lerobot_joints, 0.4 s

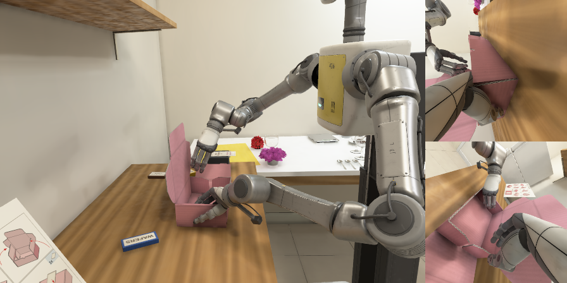R joints 41 47 -59 127 35 -59 2, 567 -74 115, 39 -8 -92, 26 97 3, 25, tips 15 29 134, 25 70 135, 7 70 135, -11 71 131. L joints 12 46 -46 118 21 -31 -46, 579 163 29, 80 -1 -60, 2 100 2, 4, tips 17 -40 134, 23 -60 134, 6 -61 135, -11 -61 131. Torso joints 795. Base. Camera 526 1009 489, -1 -97 -25, -100 2 -5
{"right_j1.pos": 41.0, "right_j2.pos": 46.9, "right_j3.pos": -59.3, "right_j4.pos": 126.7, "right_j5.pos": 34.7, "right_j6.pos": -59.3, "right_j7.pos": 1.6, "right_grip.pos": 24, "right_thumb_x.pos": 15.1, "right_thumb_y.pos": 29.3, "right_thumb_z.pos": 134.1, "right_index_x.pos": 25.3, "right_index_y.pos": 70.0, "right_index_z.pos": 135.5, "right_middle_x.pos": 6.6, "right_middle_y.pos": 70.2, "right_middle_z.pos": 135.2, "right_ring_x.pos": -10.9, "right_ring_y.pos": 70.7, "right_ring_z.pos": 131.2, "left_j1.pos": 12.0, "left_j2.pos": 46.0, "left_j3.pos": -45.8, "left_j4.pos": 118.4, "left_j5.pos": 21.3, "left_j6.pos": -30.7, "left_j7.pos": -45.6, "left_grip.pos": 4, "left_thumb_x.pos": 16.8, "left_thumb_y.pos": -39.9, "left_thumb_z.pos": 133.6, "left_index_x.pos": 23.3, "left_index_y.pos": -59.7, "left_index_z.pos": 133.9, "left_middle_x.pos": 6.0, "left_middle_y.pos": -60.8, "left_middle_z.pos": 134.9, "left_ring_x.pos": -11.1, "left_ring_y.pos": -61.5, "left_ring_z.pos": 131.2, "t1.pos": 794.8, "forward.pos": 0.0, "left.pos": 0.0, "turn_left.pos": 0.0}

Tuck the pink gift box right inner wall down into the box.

{"right_j1.pos": 37.9, "right_j2.pos": 55.4, "right_j3.pos": -50.5, "right_j4.pos": 131.1, "right_j5.pos": 47.9, "right_j6.pos": -57.2, "right_j7.pos": 10.0, "right_grip.pos": 33, "right_thumb_x.pos": 14.2, "right_thumb_y.pos": 23.4, "right_thumb_z.pos": 134.1, "right_index_x.pos": 25.3, "right_index_y.pos": 75.7, "right_index_z.pos": 135.5, "right_middle_x.pos": 6.6, "right_middle_y.pos": 76.0, "right_middle_z.pos": 135.1, "right_ring_x.pos": -11.2, "right_ring_y.pos": 76.5, "right_ring_z.pos": 131.3, "left_j1.pos": 10.9, "left_j2.pos": 45.4, "left_j3.pos": -45.3, "left_j4.pos": 117.9, "left_j5.pos": 20.1, "left_j6.pos": -29.2, "left_j7.pos": -46.1, "left_grip.pos": 0, "left_thumb_x.pos": 18.8, "left_thumb_y.pos": -68.8, "left_thumb_z.pos": 120.7, "left_index_x.pos": 22.3, "left_index_y.pos": -50.0, "left_index_z.pos": 129.7, "left_middle_x.pos": 6.1, "left_middle_y.pos": -52.9, "left_middle_z.pos": 131.5, "left_ring_x.pos": -11.1, "left_ring_y.pos": -57.1, "left_ring_z.pos": 129.5, "t1.pos": 794.4, "forward.pos": 0.0, "left.pos": 0.0, "turn_left.pos": 0.0}
